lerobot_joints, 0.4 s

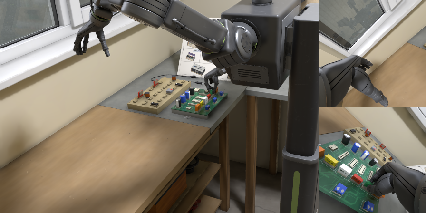R joints 69 80 -119 128 4 -49 96, 366 -312 55, 1 0 -100, 100 -8 0, 1, tips 12 31 104, 14 47 105, 4 41 94, -8 35 47, -18 35 43. L joints -22 127 33 115 95 -55 51, 502 266 416, 0 0 -100, -100 0 0, 81, tips 13 10 103, 18 -89 104, 3 -90 105, -11 -90 102, -24 -88 86. Torso joints 791. Base. Camera -308 1170 796, 49 -75 -44, -86 -51 -9
{"right_j1.pos": 69.1, "right_j2.pos": 80.4, "right_j3.pos": -119.4, "right_j4.pos": 128.4, "right_j5.pos": 3.9, "right_j6.pos": -49.3, "right_j7.pos": 95.9, "right_grip.pos": 1, "right_thumb_x.pos": 12.0, "right_thumb_y.pos": 30.9, "right_thumb_z.pos": 104.2, "right_index_x.pos": 14.0, "right_index_y.pos": 47.4, "right_index_z.pos": 105.1, "right_middle_x.pos": 3.5, "right_middle_y.pos": 40.9, "right_middle_z.pos": 94.0, "right_ring_x.pos": -8.0, "right_ring_y.pos": 35.1, "right_ring_z.pos": 47.0, "right_little_x.pos": -18.2, "right_little_y.pos": 34.8, "right_little_z.pos": 42.8, "left_j1.pos": -21.9, "left_j2.pos": 126.7, "left_j3.pos": 32.8, "left_j4.pos": 115.3, "left_j5.pos": 94.7, "left_j6.pos": -54.6, "left_j7.pos": 51.3, "left_grip.pos": 100, "left_thumb_x.pos": 12.6, "left_thumb_y.pos": 10.3, "left_thumb_z.pos": 103.3, "left_index_x.pos": 17.7, "left_index_y.pos": -89.0, "left_index_z.pos": 104.3, "left_middle_x.pos": 3.4, "left_middle_y.pos": -89.5, "left_middle_z.pos": 105.2, "left_ring_x.pos": -10.6, "left_ring_y.pos": -90.1, "left_ring_z.pos": 102.1, "left_little_x.pos": -23.7, "left_little_y.pos": -87.9, "left_little_z.pos": 85.7, "t1.pos": 790.6, "forward.pos": 0.0, "left.pos": 0.0, "turn_left.pos": 0.0}

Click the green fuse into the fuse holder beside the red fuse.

{"right_j1.pos": 67.3, "right_j2.pos": 78.7, "right_j3.pos": -119.6, "right_j4.pos": 126.4, "right_j5.pos": 1.7, "right_j6.pos": -48.6, "right_j7.pos": 98.3, "right_grip.pos": 0, "right_thumb_x.pos": 14.2, "right_thumb_y.pos": 39.7, "right_thumb_z.pos": 100.9, "right_index_x.pos": 15.0, "right_index_y.pos": 37.4, "right_index_z.pos": 101.2, "right_middle_x.pos": 4.2, "right_middle_y.pos": 35.8, "right_middle_z.pos": 95.4, "right_ring_x.pos": -8.1, "right_ring_y.pos": 34.8, "right_ring_z.pos": 47.2, "right_little_x.pos": -17.9, "right_little_y.pos": 34.9, "right_little_z.pos": 42.7, "left_j1.pos": -22.2, "left_j2.pos": 126.9, "left_j3.pos": 32.9, "left_j4.pos": 115.0, "left_j5.pos": 94.8, "left_j6.pos": -54.5, "left_j7.pos": 51.3, "left_grip.pos": 100, "left_thumb_x.pos": 12.6, "left_thumb_y.pos": 10.3, "left_thumb_z.pos": 103.3, "left_index_x.pos": 17.8, "left_index_y.pos": -89.0, "left_index_z.pos": 104.3, "left_middle_x.pos": 3.4, "left_middle_y.pos": -89.5, "left_middle_z.pos": 105.2, "left_ring_x.pos": -10.6, "left_ring_y.pos": -90.1, "left_ring_z.pos": 102.1, "left_little_x.pos": -23.7, "left_little_y.pos": -87.9, "left_little_z.pos": 85.7, "t1.pos": 790.4, "forward.pos": 0.0, "left.pos": 0.2, "turn_left.pos": 0.0}
